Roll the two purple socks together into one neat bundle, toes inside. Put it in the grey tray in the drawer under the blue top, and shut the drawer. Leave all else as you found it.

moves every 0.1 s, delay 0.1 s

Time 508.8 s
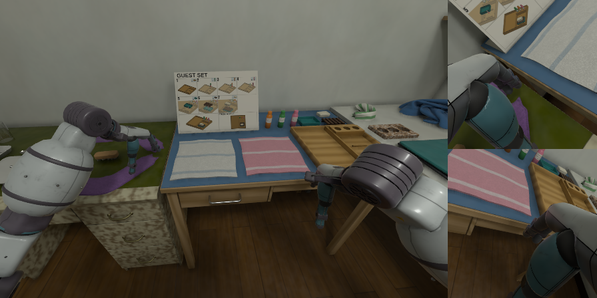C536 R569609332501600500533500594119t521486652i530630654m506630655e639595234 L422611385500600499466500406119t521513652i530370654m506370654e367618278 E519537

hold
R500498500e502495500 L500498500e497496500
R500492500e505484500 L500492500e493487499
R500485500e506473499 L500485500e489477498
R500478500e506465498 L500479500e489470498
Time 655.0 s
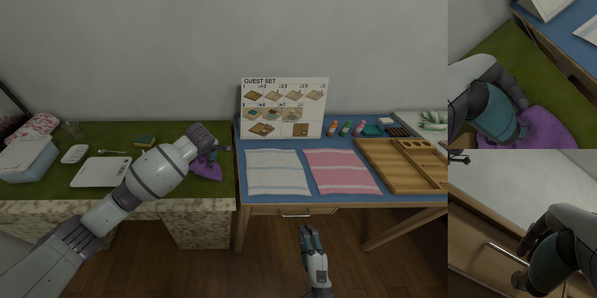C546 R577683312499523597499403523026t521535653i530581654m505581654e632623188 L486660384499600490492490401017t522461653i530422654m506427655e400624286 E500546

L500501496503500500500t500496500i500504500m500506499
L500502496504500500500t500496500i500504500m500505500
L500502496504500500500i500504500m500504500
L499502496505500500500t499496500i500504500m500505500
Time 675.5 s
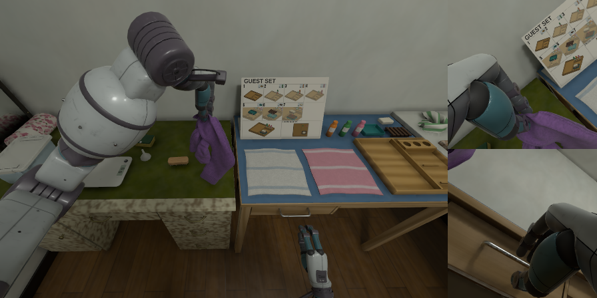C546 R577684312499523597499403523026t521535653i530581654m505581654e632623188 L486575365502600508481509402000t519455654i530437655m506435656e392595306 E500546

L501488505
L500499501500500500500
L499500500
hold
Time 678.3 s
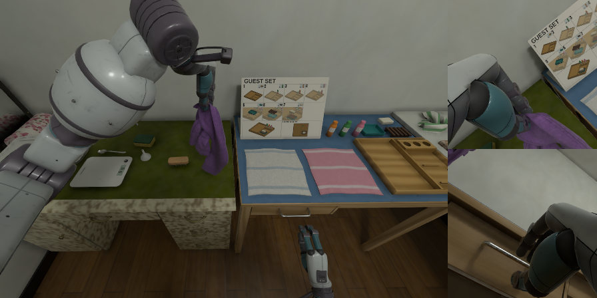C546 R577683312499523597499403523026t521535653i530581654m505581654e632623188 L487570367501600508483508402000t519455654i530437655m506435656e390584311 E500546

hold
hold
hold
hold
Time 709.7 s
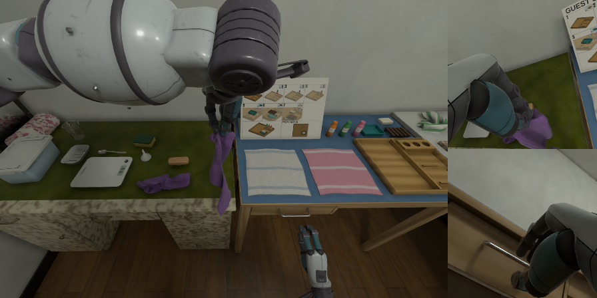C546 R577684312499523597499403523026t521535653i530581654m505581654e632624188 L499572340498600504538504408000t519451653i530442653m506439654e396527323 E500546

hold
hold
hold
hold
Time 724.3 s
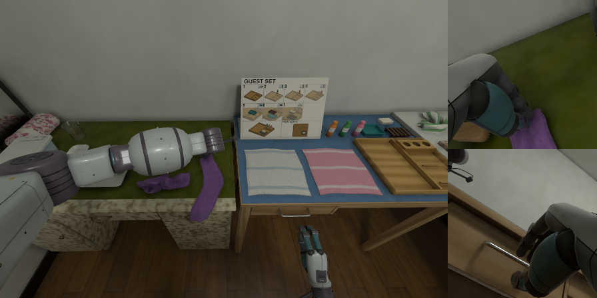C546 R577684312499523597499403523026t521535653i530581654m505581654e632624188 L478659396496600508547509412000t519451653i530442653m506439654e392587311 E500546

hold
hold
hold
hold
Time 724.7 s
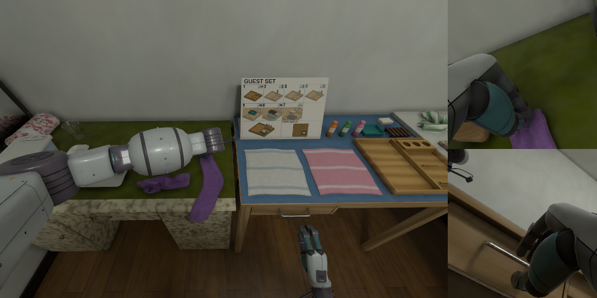C546 R577684312499523597499403523026t521535653i530581654m505581654e632624188 L478659396496600508547509412000t519451653i530442653m506439654e392587311 E500546

hold
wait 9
L498499510
L495497520500499501500e506494507
L494496527501499501500e508493508
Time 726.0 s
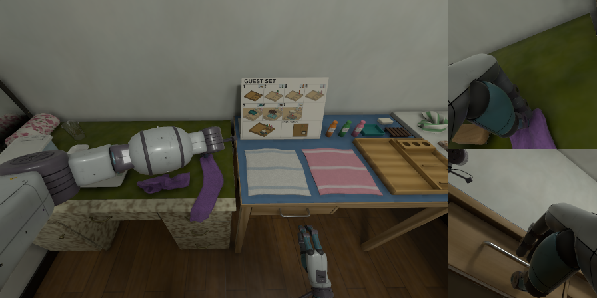C546 R577684312499523597499403523026t521535653i530581654m505581654e632624188 L477659399496600508547509412000t519451653i530442653m506439654e393587311 E500546

L494496526502499501500e509494508
L493496526503499502500
L493496525504498502500
L494496524505499503500
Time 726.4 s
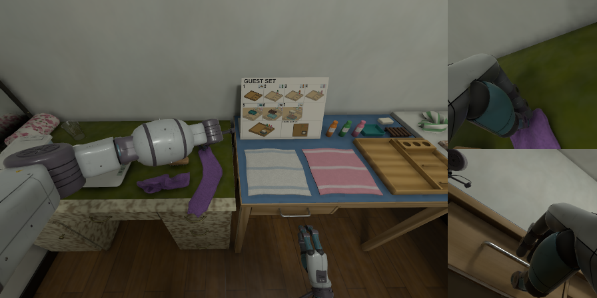C546 R577684312499523597499403523026t521535653i530581654m505581654e632623188 L475657409493599510548512413000t519451653i530442653m506439654e396584314 E500546

L495496523506499503500
L496502517
L498508509502499501500
L500512501500500500500e504503500
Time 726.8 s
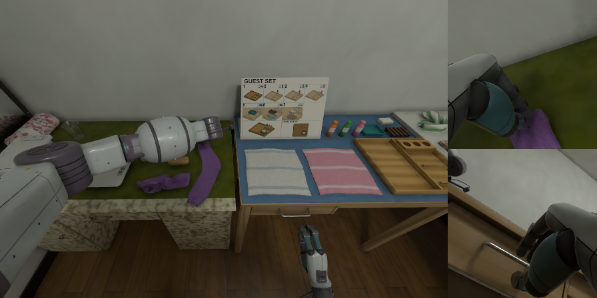C546 R577684312499523597499403523026t521535653i530581654m505581654e632623188 L473657417490598516549518415000t519451653i530442653m506439654e400584316 E500546

L502513497t506468486i498518491e502503500
L502509496499500499500t505480491i499507496m501502497
L501505498t503503499i500489501m500487500
Lt502518500i501473502m500478500
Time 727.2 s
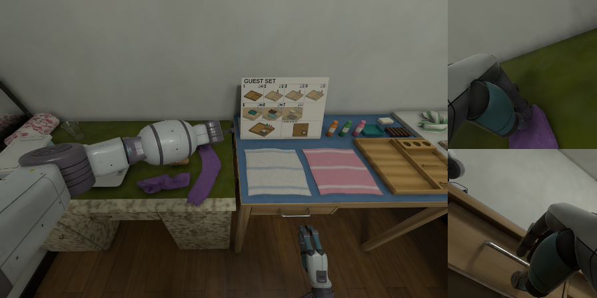C546 R577684312499523597499403523026t521535653i530581654m505581654e632623188 L473661416491599515549517415000t520450653i530440654m506437654e401585316 E500546

Lt502522501i501476501m500479500
Li500482500m500485500
Lt500507500
Lt500502500i499498500m500498501
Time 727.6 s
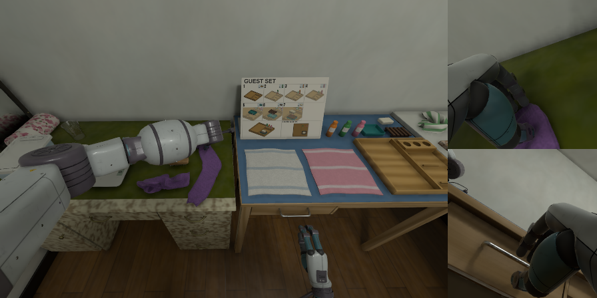C546 R577684312499523597499403523026t521535653i530581654m505581654e632623188 L473661417491599515550517415035t522470653i531415655m506415654e401585316 E500546

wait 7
Lt499500501
hold
hold
hold
Lt500501500
L500499500
L500490500t500505500i500496500m500497500
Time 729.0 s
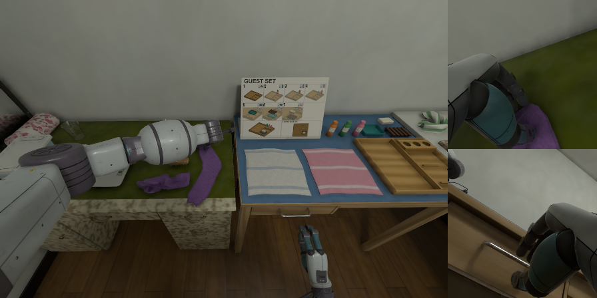C546 R577684312499523597499403523026t521535653i530581654m505581654e632623188 L473661417491599514550517415036t521470654i530414655m506414655e401585316 E500546

L499479500t500506499
L498472498t500503500i500497500m500497500
L496473495500502500500e487485500
L490473486498506499500t500499500
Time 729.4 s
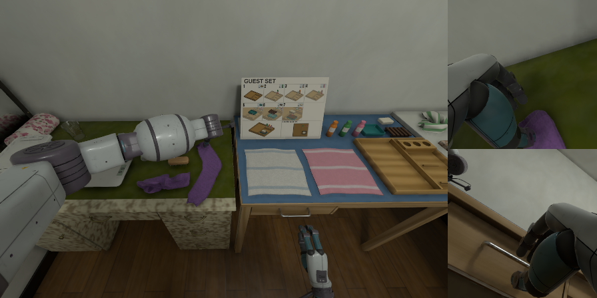C546 R577684312499523597499403523026t521535653i530581654m505581654e632623188 L473653416491599515549517415044t521475653i530410655m506411655e399583316 E500546

L481471478496509499500
L474474470495511498500
L471475468495512498500e450480475
L469479466494513498500e449479471
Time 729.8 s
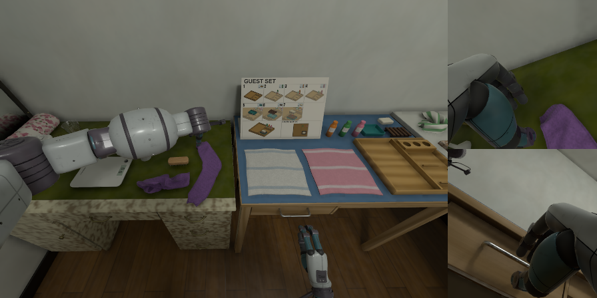C546 R577684312499523597499403523026t521535653i530581654m505581654e632623188 L465642407494599512538513408043t521474653i530410655m506410655e385577311 E500546

L467481467494513498500e450479468
L464488468494513498500e452483464
L460492471495512498500e455484462
L458496472496512499500e458484460
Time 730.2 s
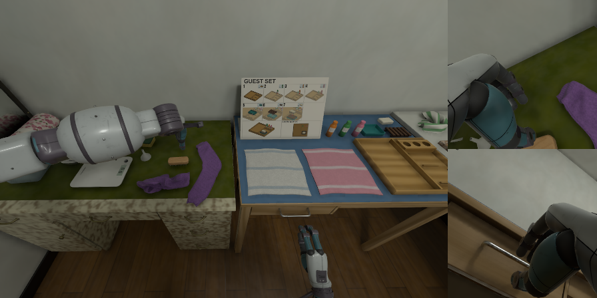C546 R577684312499523597499403523026t521535653i530581654m505581654e632623188 L451635394498600506521506402043t521474653i530410655m506410655e365569299 E500546

L457498472496512499500e460484458
L457498472496512499500e463483457
L459498474496511499500
L473498484497507499500
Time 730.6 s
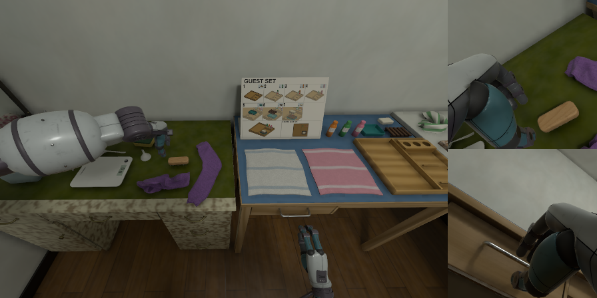C546 R577684312499523597499403523026t521535653i530581654m505581654e632623188 L434634382499600502505502400043t521474653i530410655m506410655e349562283 E500546

L489500494
hold
hold
hold
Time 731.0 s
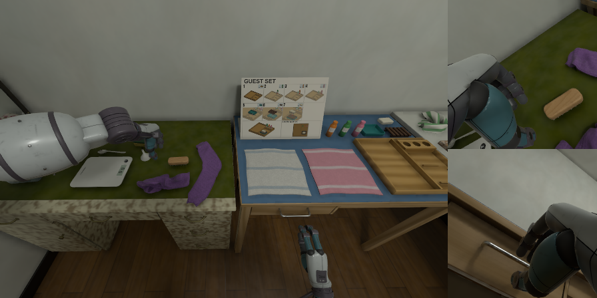C546 R577684312499523597499403523026t521535653i530581654m505581654e632623188 L429634380500600500500500400043t521474653i530410655m506410655e344560276 E500546

L494500485
L488501471
L484502463
L485501463
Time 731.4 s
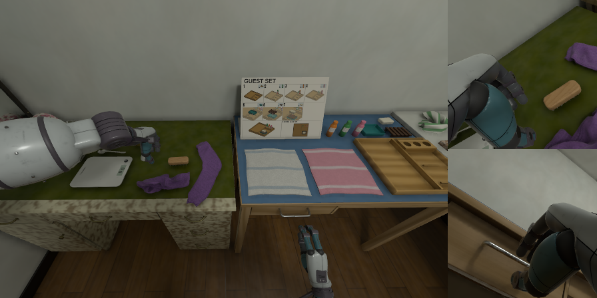C546 R577684312499523597499403523026t521535653i530581654m505581654e632623188 L426634373499600500501500400043t521474653i530410655m506410655e341559271 E500546

L486502464e484490469
L486502465e485488469
L485502464
L486502466
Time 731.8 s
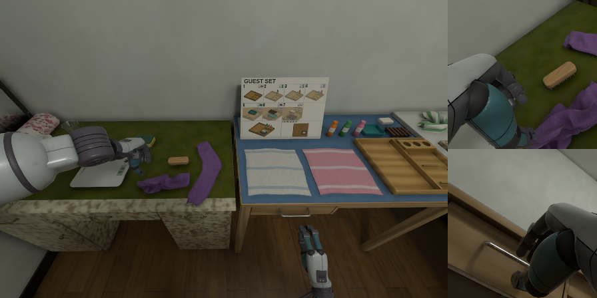C546 R577684312499523597499403523026t521535653i530581654m505581654e632623188 L420635358499600500501500400043t521474653i530410655m506410655e335556258 E500546

L491502478
L497501491
hold
hold
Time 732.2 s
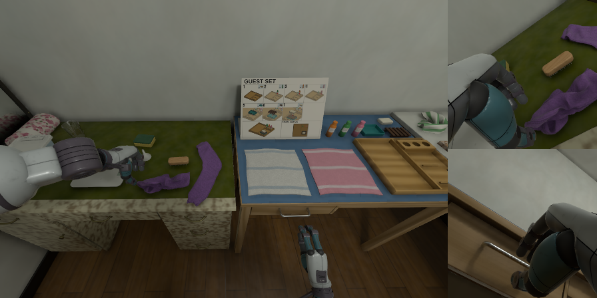C546 R577684312499523597499403523026t521535653i530581654m505581654e632623188 L417635350500600500500500400043t521474653i530410655m506410655e331554250 E500546

hold
L506502503500507499500
L512505506500515499500
L516508507500520500500
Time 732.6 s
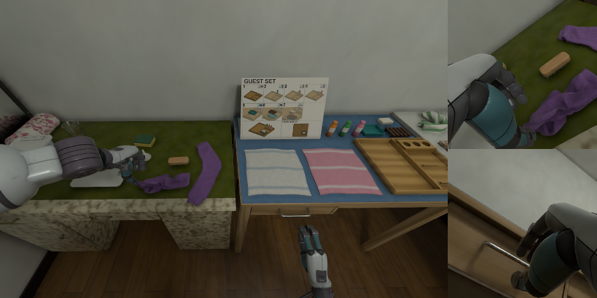C546 R577684312499523597499403523026t521535653i530581654m505581654e632623188 L419636351500600500494500400043t521474653i530410655m506410655e332554250 E500546

L517508507500520500500
L516507507500520499500
L516506507501520499500
L516506507501520499500e504499512
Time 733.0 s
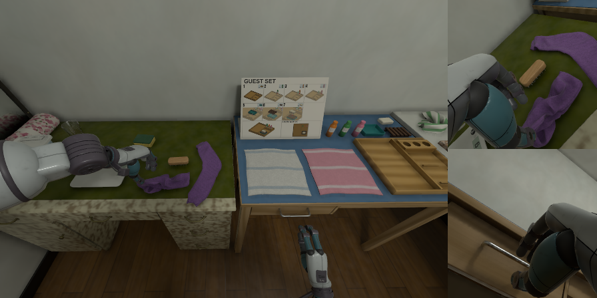C546 R577684312499523597499403523026t521535653i530581654m505581654e632623188 L425639354500600500466500406043t521474653i530410655m506410655e333555253 E500546

L516507506500520499500
L516507507500520499500
L516508506500520499500
L516507507500520499500
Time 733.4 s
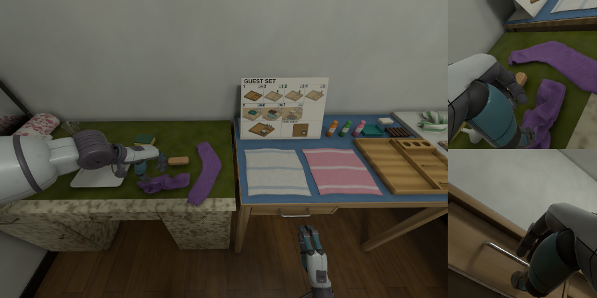C546 R577684312499523597499403523026t521535653i530581654m505581654e632624188 L432642357501600501441501419043t521474653i530410655m506410655e335555259 E500546

L516507507500520500500
L516507507500520500500
L516507506500520500500
L516507507500520499500e512504522
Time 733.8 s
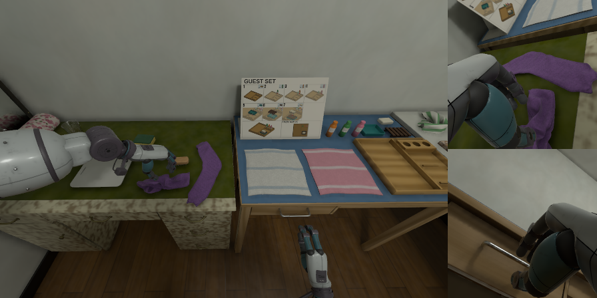C546 R577684312499523597499403523026t521535653i530581654m505581654e632624188 L439645359501600501421501439043t521474653i530410655m506410655e339557267 E500546

L516507507500520499500
L516507507500520500500
L516508506500520500500
L516508507500520500500
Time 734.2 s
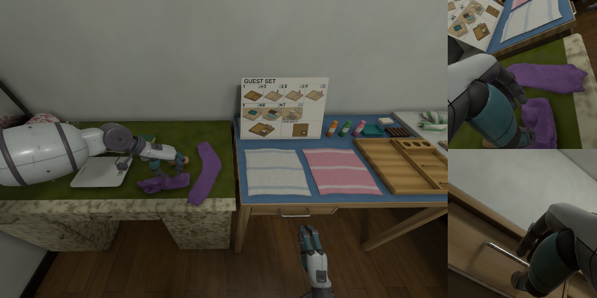C546 R577684312499523597499403523026t521535653i530581654m505581654e632623188 L446648362502600500407502464043t521474653i530410655m506410655e344559275 E500546

L515509507500519500500
L513516505500515500500
L509522504500511500500e514512515
L504527501e510512509
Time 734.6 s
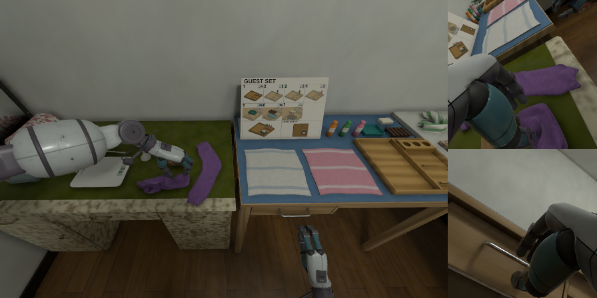C546 R577684312499523597499403523026t521535653i530581654m505581654e632623188 L451653364502600500401502487043t521474653i530410655m506410655e351565284 E500546

L501525501e507510505
L499516500
L499505500500500500500
hold
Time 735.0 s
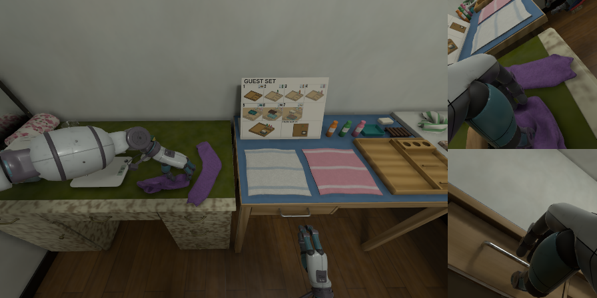C546 R577684312499523597499403523026t521535653i530581654m505581654e632623188 L452661364502600500401502490043t521474653i530410655m506410655e354569286 E500546

hold
hold
L501502500
L501505499
L501506499
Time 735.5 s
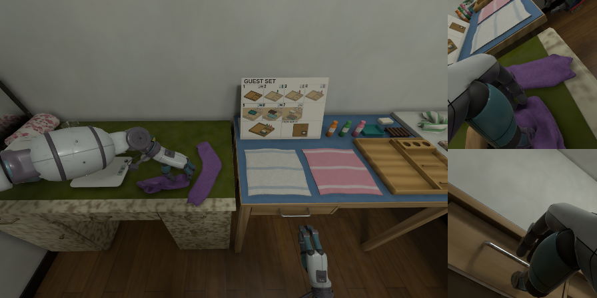C546 R577684312499523597499403523026t521535653i530581654m505581654e632623188 L452661364502600500401502490043t521474653i530410655m506410655e354569286 E500546

L500505500
L500504500
L500503500
hold
hold
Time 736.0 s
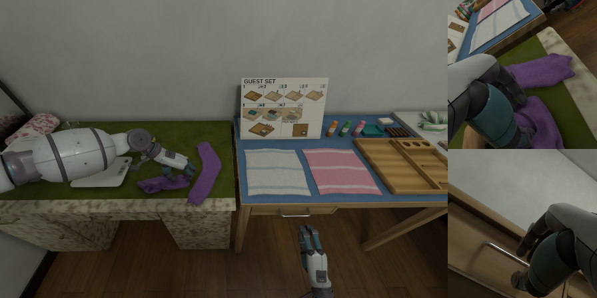C546 R577684312499523597499403523026t521535653i530581654m505581654e632624188 L452662364502600500401502490043t521474653i530411655m506410655e354570287 E500546

L499503500t500496500i500504500m500504500
L498502500t500494500i500505500m500505500
L497502500i500505500m500505500
L496503500t500495500i500506500m500505500
L496503500t500495500i500505500m500505500
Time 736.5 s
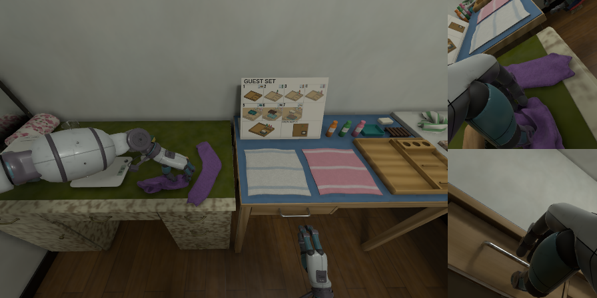C546 R577684312499523597499403523026t521535653i530581654m505581654e632624188 L452662364502600500401502490035t521470653i530414655m506415655e354570286 E500546

L495503499i500506500m500505500
L495503499500501501500t500495500i500506500m500505500
L495503500t500495500i500506500m500505500
L496503500t500496500i500506500m500505500
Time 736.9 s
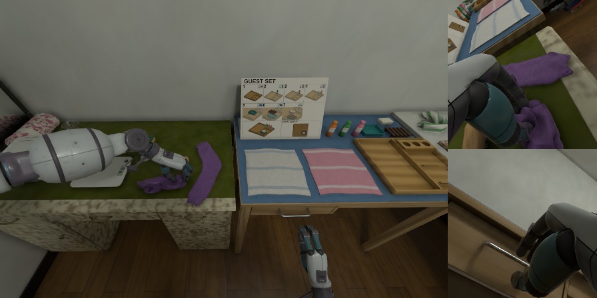C546 R577684312499523597499403523026t521535653i530581654m505581654e632624188 L451662364502600500400502490024t521465653i530420655m506421655e353570286 E500546

L495503500t500495500i500506500m500505500
L495503499t500495500i500506500m500505500
L495503500t500495500i500507500m500505500
L495503500t500495500i500507500m500505500
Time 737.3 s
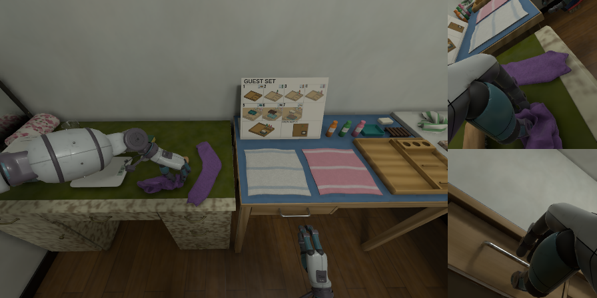C546 R577684312499523597499403523026t521535653i530581654m505581654e632623188 L449662364502600500400502491012t521459653i530427655m506427655e353570285 E500546

L495503500t500495500i500507499m500505500
L495503499t500494500i500508499m500506500
L495503499t500494500i500507499m500506500
Lt500493499i500505499m500506499
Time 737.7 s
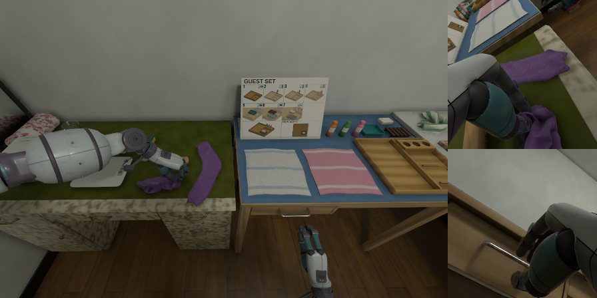C546 R577684312499523597499403523026t521535653i530581654m505581654e632623188 L448662364502600500400502491001t521455654i530434655m506432655e352570284 E500546

L497504500t500495499m500502499
Lt501482494i499513495m501506497
Lt503470489i499520492m501510495
Lt504461484i498525489m501513494
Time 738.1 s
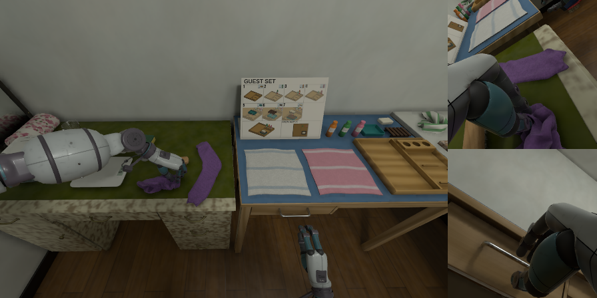C546 R577684312499523597499403523026t521535653i530581654m505581654e632624188 L447662364502600500400502491000t521455655i530436655m506435655e352570284 E500546

L499503500t505462483
hold
Lt506462483
hold
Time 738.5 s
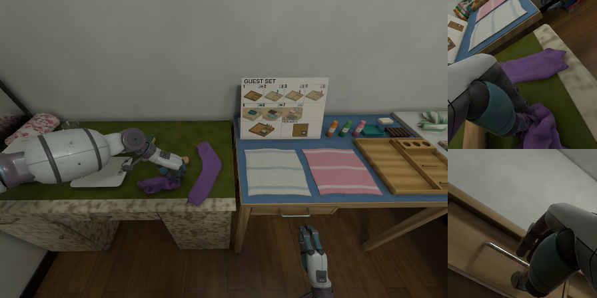C546 R577684312499523597499403523026t521535653i530581654m505581654e632623188 L447662364501600500400501491000t520454654i530438655m506438654e352570284 E500546

hold
L496487500500499500500
L492473499
L490462499500498501500
L490463497500497501500e489479492
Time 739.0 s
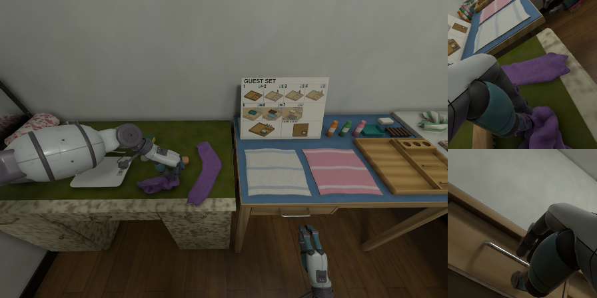C546 R577684312499523597499403523026t521535653i530581654m505581654e632623188 L445655363501600500400501490000t520454654i530438655m506438654e350567282 E500546

L491462498500496501500
L490462497499494500500
L491463496499493500500
L490462496500492500500
